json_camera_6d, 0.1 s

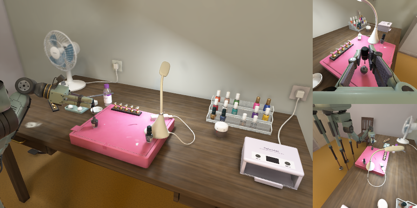R -300 -12 910, 94 25 24, 12 43 -90, 19. Camera 593, 2 -89 -45
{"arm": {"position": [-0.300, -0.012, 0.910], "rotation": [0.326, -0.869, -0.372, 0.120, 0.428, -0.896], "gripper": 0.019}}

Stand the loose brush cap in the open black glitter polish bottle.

{"arm": {"position": [-0.301, -0.003, 0.915], "rotation": [0.323, -0.859, -0.398, 0.109, 0.451, -0.886], "gripper": 0.012}}
